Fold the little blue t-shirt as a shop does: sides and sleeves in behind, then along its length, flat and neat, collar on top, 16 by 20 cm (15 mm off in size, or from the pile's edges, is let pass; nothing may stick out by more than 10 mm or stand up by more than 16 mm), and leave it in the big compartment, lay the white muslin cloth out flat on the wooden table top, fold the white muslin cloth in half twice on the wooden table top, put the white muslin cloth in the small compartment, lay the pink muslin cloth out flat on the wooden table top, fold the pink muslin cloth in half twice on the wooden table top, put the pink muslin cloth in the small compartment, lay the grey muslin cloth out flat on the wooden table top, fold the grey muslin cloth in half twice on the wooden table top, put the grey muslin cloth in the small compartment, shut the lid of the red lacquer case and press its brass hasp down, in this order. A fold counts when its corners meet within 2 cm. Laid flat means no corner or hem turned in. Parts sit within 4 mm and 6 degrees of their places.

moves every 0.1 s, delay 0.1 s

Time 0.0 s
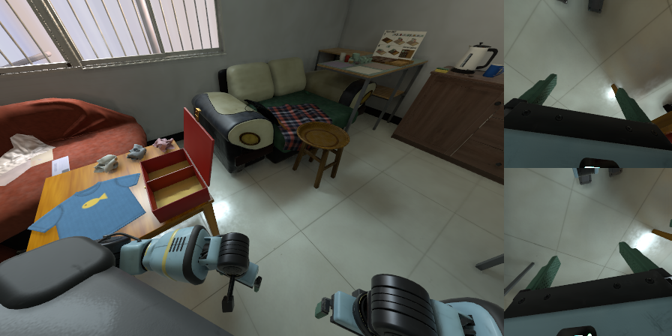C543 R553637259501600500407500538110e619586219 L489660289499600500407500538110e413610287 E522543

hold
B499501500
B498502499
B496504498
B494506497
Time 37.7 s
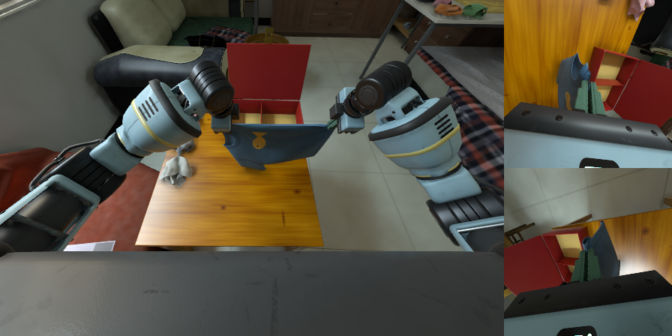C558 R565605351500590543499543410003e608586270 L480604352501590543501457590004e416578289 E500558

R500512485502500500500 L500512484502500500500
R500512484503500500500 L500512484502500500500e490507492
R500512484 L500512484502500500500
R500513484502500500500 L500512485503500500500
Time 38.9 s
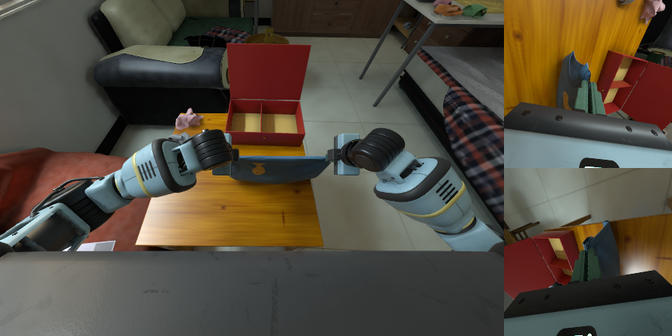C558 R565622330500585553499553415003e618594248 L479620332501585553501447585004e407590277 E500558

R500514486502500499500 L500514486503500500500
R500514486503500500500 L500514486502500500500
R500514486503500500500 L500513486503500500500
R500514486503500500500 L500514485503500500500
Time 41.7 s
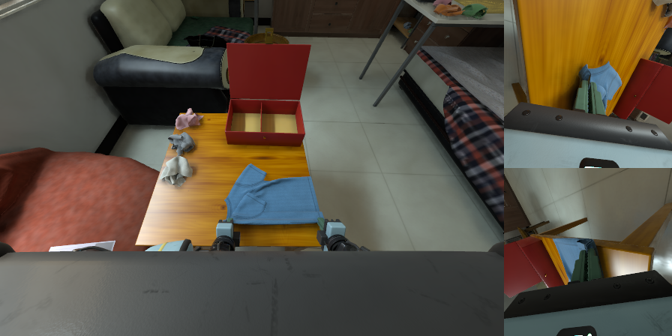C558 R565667289501571571499571429003e619601203 L479666290501571571501429571004e403611246 E500558

R500506493 L500506493
L500503496
R500501499
L500500500
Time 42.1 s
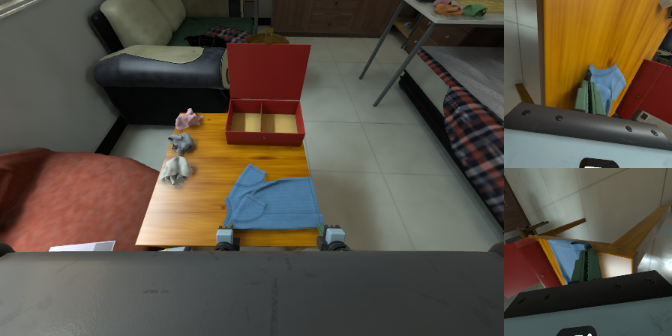C558 R565669287501571571499571429003e618601202 L479668287501571571501429571004e403611245 E500558

hold
R500500499
R501500498 L501500500
R502500496 L502500499
R503500493 L503500497
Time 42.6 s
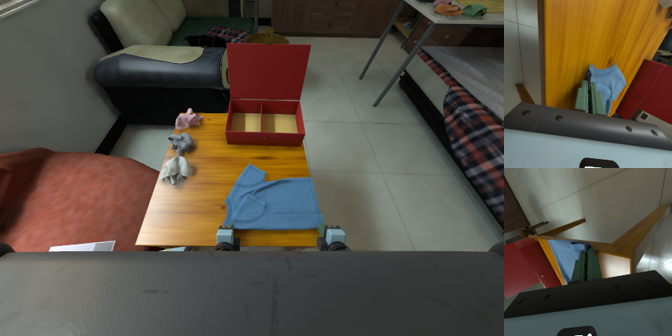C558 R565669286501571570499570429003e618600201 L479668287501571571501429571004e404611245 E500558

R504500491 L504501496
R505500490 L504501496
R505501490 L504500496
R503501493 L503500497
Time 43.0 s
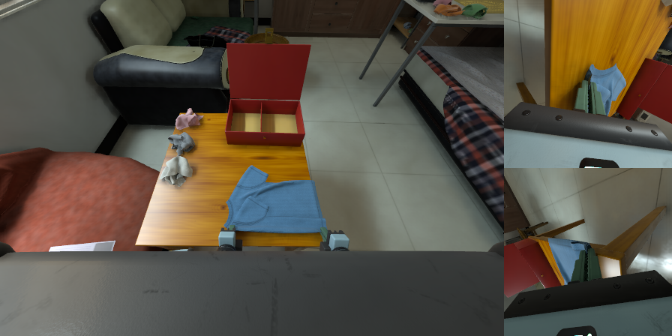C558 R567669281501571571499571429003e620598198 L481668285501571571501429571004e405612244 E500558

R502501495 L502500498
R501500497 L501500499
hold
hold
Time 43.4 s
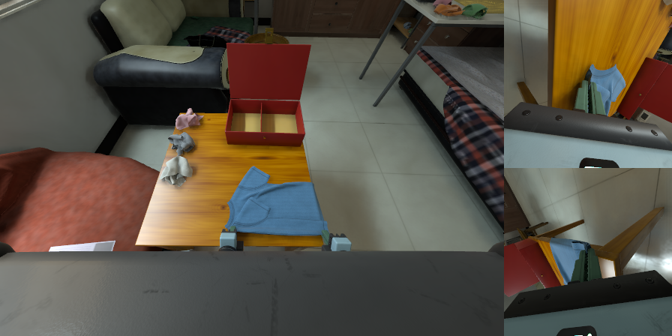C558 R567669280501571571499571429003e620597197 L482668285501571571501429571004e406613244 E500558

hold
R501499501500500500510 L500499501500500500510
R501498502500500500513 L500498502500500500512
R500499502 L500498503
R500500501500500500509 L500498503500500500508
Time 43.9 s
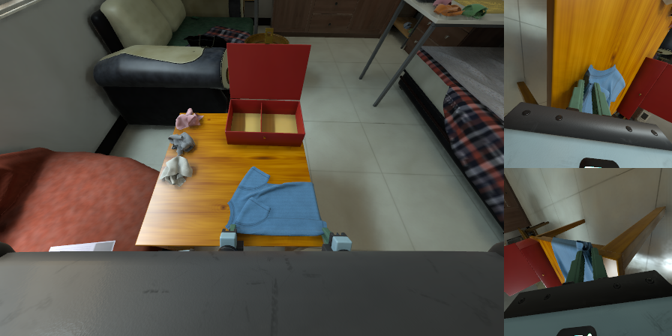C558 R568668281501571571499571429016e621597198 L482667285501571571501429571016e406613244 E500558

R500499502 L501497502
R500501500 L500498502
hold
L500499501
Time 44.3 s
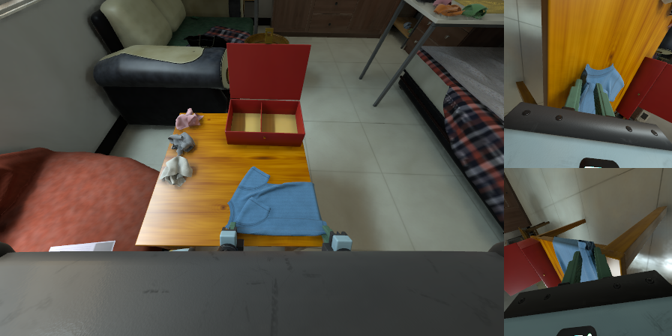C558 R567667282501570571499571430024e621597198 L482667286501571571501429571024e406612245 E500558

hold
hold
L500500499
R500501496 L500500496
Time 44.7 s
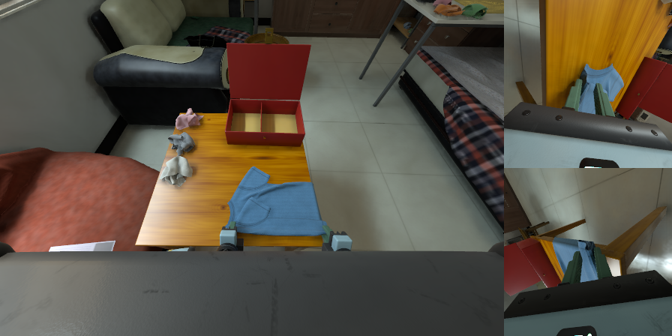C558 R568667282501570571499571430024e621597198 L482666286501571571501429571024e406612245 E500558

R500501491 L500500491
R500500486 L500498487
R500498483 L500497484
R500495485 L500495485
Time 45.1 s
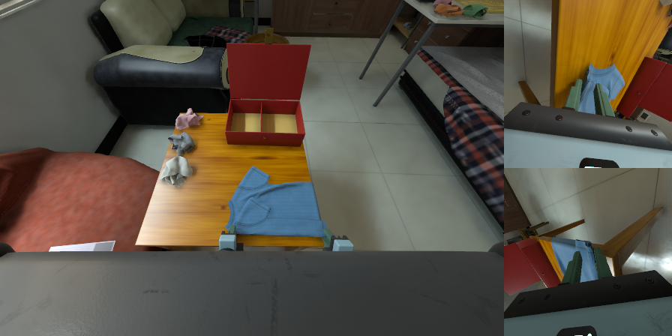C558 R568667276501571571499571429024e622595195 L482666281501571571501429571024e405613242 E500558

R500493489 L499493489e499500498
R499489491 L499489491e499499500
R500485493e508490501 L500485493e499499500
R500482495 L500482494e499499500
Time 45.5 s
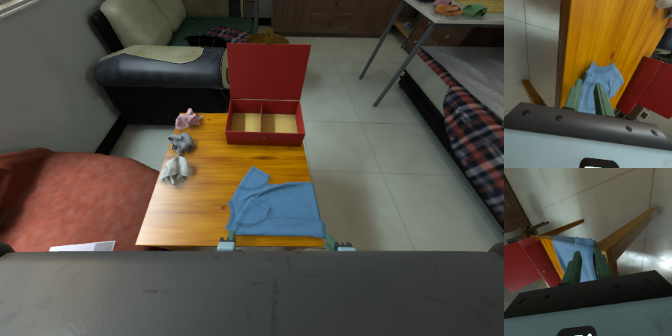C558 R568662272501571571499571429024e624591193 L482661277501571571501429571024e405613241 E500558

R499481496 L500481496e499499501
R500483498 L500484498
R500488499 L500488500
R500494500 L499493500
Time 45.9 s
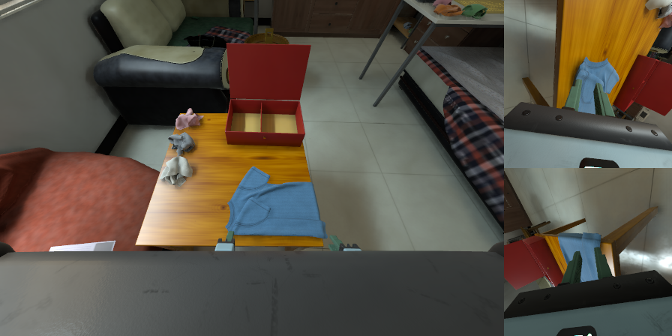C558 R567655271501571571499571429024e627588194 L482654276501571571501429571024e404613242 E500558

R500498500
L500500500
hold
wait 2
R499496504498499499500 L502496505499500500500
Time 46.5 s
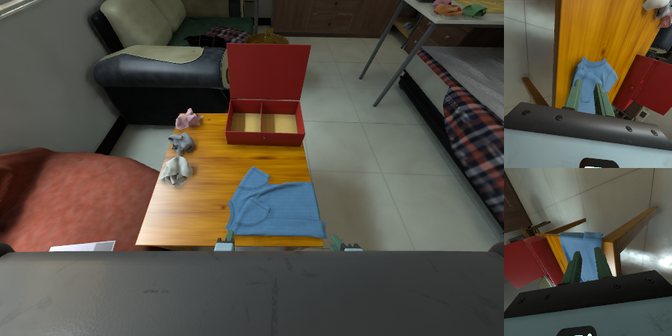C558 R567655271501570571499571430024e627588194 L482653276501571571501429571024e404613242 E500558

R498491509496499500503 L504491512497500500503
R497485516493500500500 L506484520494500500500
R497480521491500500500 L508480526491500500500
R496478523490500500500 L509479529490500500500
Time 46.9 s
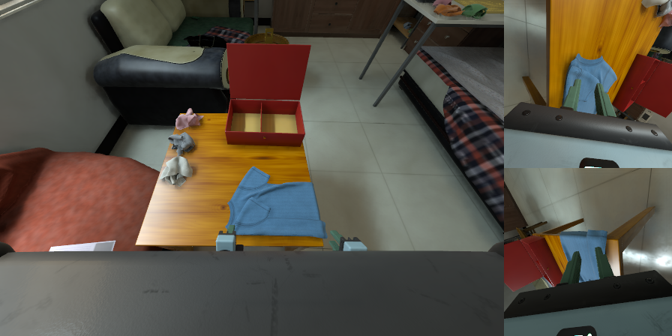C558 R567650276501576565499565424027e629589202 L484648282501575566501434575027e407612248 E500558

R496478524490500500503 L509479531490500500503e514492528
R495480525490500501500 L510480532490500500500
R495483526489500501500 L510483533489500500500
R496486527489500500500 L510487533489500500500
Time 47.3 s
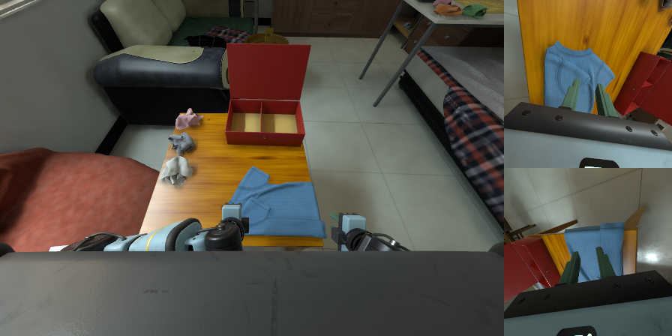C558 R565641287501585553499553415030e627593216 L488639296501585553501447585030e413608259 E500558

R496489527490499500500 L510490534490500500500
R497493527489499500500 L511493534490500500500
R497495527489500500500 L511495534489500500503
R497496527489500501500 L510497535489501500500
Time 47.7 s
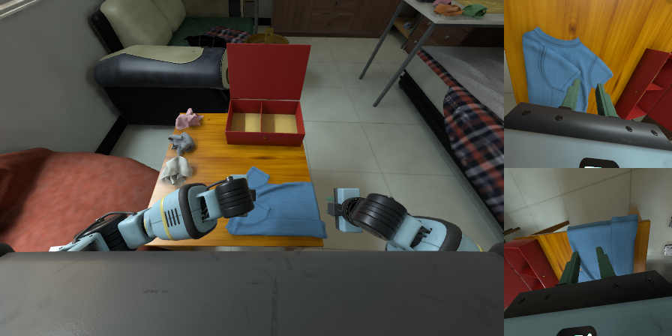C558 R564637299501592538499538408030e621598232 L493635311501592538500462592031e422604269 E500558

R497496528489500501500 L510497536490501500500
R497496529489500500500 L511497536490500501500
R497497529490500500500 L511497536490500501500
R497497529490500500500 L511498537489500500500
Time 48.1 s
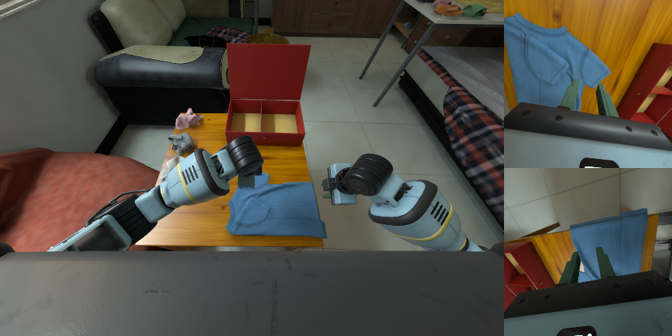C558 R562635312500598522499522402030e613599248 L497634326500597522501478597033e433596279 E500558

R497497529490500500500 L511498537490500500500
R498498528490500501500 L510498535491500500500
R499499525491500501500 L509499532492500500500
R499499520493500500500 L507500526493500500500
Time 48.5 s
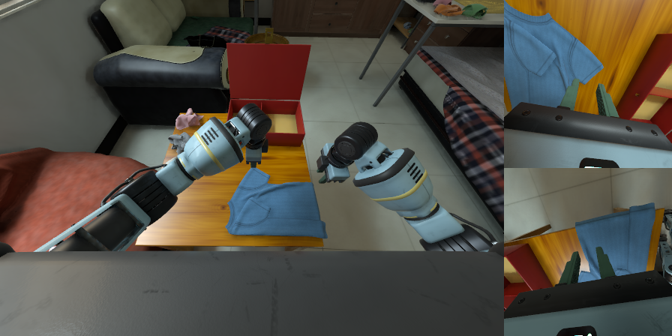C558 R561635324500600506499506400030e604597261 L502633342500600507501493600033e447584287 E500558

R498499515495500500500 L506500520495500500500
R499500508e496494510 L503500511
R500500503
L499500501
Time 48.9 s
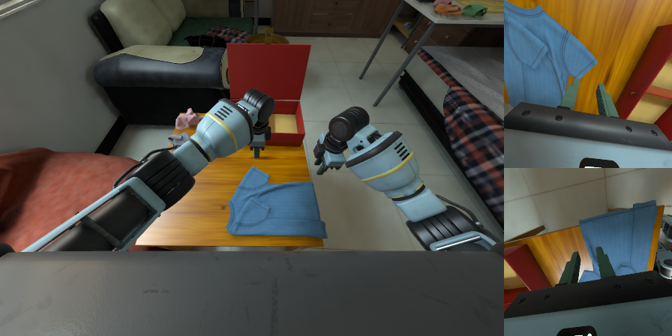C558 R561635330500600500499500400030e602595266 L504633349500600500501500600033e455578289 E500558

hold
hold
R501504500e501502501 L500504500e501504500
R500511499499500500500e501508501 L500511499499500500500e502512499
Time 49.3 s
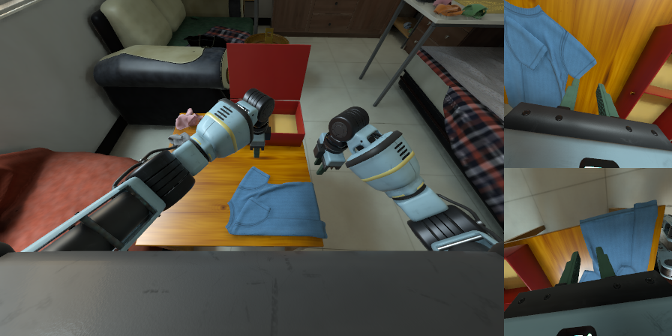C558 R561635330500600500499500400030e602595266 L504634349500600501501499600033e455578289 E500558

R500518499e501516501 L500518499e502521499
R500523500e501520500 L500523500e502527498
R500526500e502521500 L500526500e502527498
R500523500e502520501 L501523500e501525499
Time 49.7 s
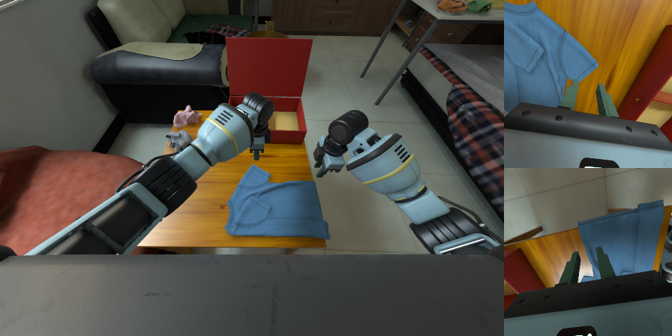C558 R561637327500600499499499400030e603595264 L504636347500600500501500600033e456580286 E500558

R500521500e501520501 L500521500e500525500
R500519500e501520501 L500520500e500525500
R500519500e501520502 L500520500e500525500
R500519501e502520502 L500519500e499525501
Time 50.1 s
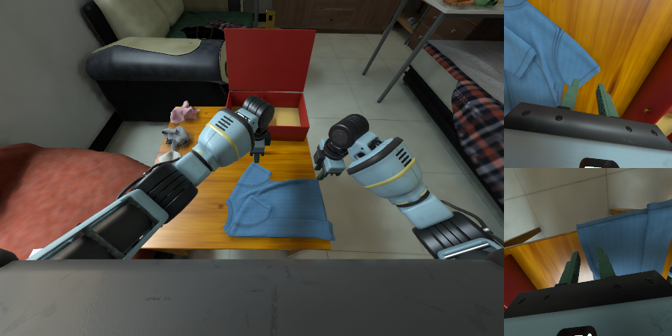C558 R561637325500600499499499400030e603595262 L504636344500600500501500600033e456582284 E500558

R500519501e502520502 L500519501e499525501
R500518500e502520502 L499518501e499525501
R500514500e503519503 L500513501e499525502
R500506501e503512503 L500506501501499500500e499518501
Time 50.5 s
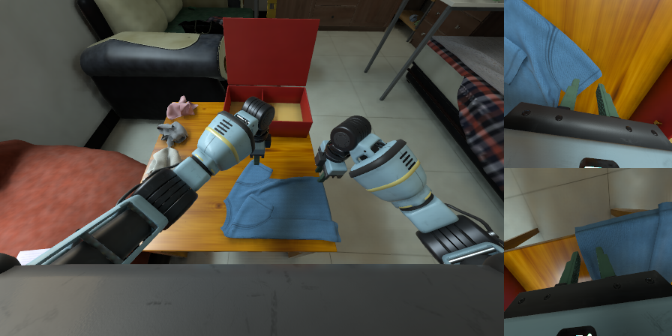C558 R561635322500600499499499400030e604594260 L504634341500600500501500600033e455584282 E500558

hold
R500499500501500500500 L500499500
hold
hold
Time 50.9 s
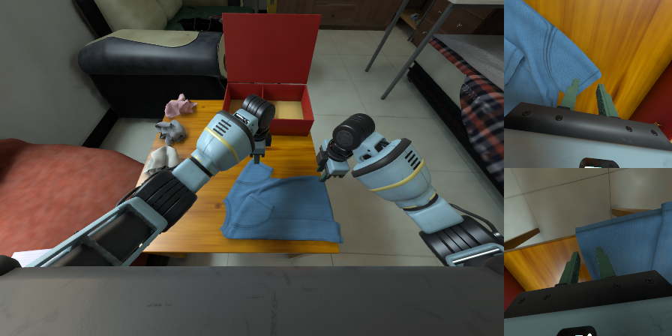C558 R561634322500600500499500400030e605594260 L504632341500600501501499600033e455584281 E500558

hold
R500503500 L500503499
R501505500 L500506499
R501509500 L499509499
R502512500 L499511499
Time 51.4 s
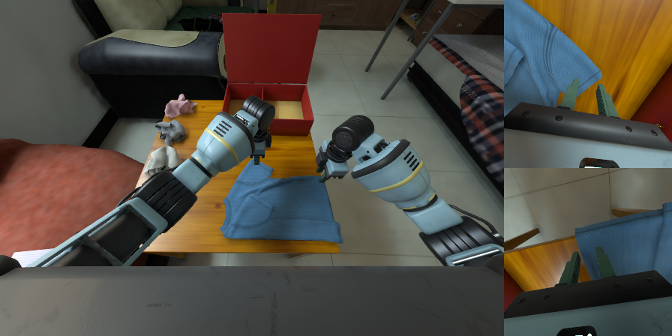C558 R561635322500600500499500400030e605594260 L504634341500600500501500600033e455585281 E500558

R501513499 L499513499
R501513499 L500514499
R500513500 L501514500
R500513500 L500513500
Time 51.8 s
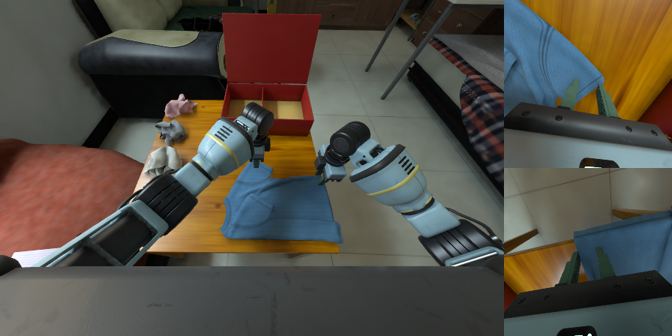C558 R562641321500600500499500400030e605595258 L504640340500600500501500600033e456586280 E500558

R500510500 L500510500
R500506500 L500507500
R500504500 L500503500500500500497
hold
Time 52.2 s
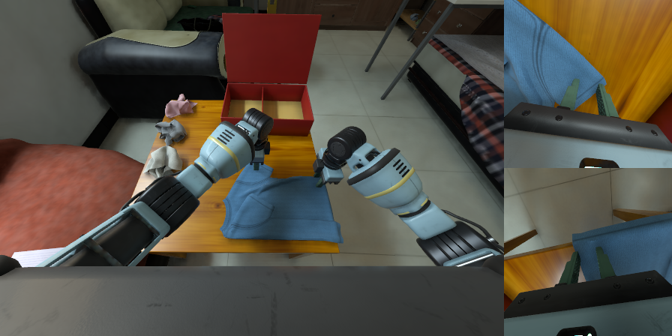C558 R562644322500600500499500400030e604596258 L504643341500600501501499600033e457587280 E500558

L500503500500500500490
hold
L500503500500500500510
hold
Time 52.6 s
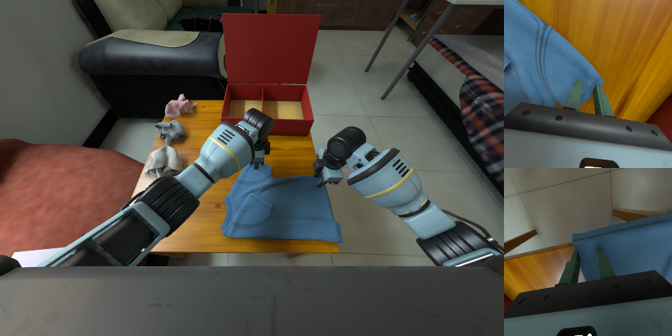C558 R562644322500600500499500400030e604596258 L504643341500600501501499600022e456587280 E500558

hold
hold
R500504500500500500494 L499503500499500500492
hold
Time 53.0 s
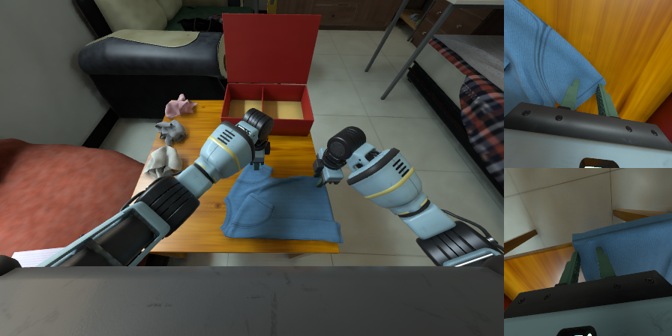C558 R562644322500600500499500400030e604596258 L504643341500600501501499600031e457586280 E500558

L500503500500500500500
hold
hold
R500504501500501500493 L499503500500500500494
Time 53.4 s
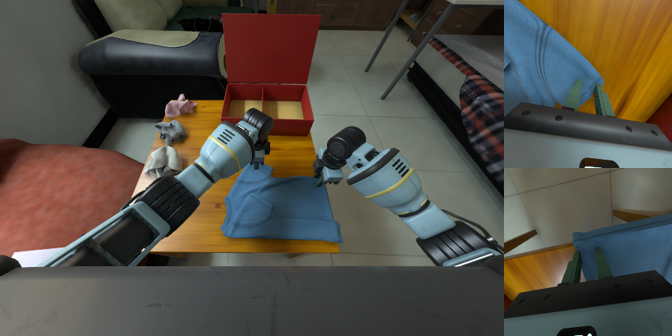C558 R562644322500600500500500400025e604596258 L504643341500600500501500600024e457586280 E500558

hold
R501504500
R501504500500500500494 L499503500500500500493
hold
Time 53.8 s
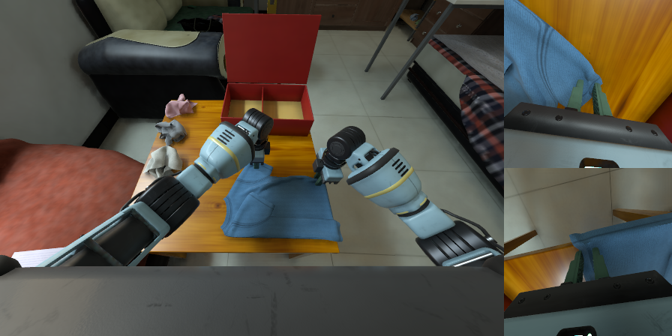C558 R562644322500600500499500400013e604596258 L504643341501600501501499600013e456587280 E500558

hold
R500504500500500500495 L499503500499500501496
hold
L500503500500500500500
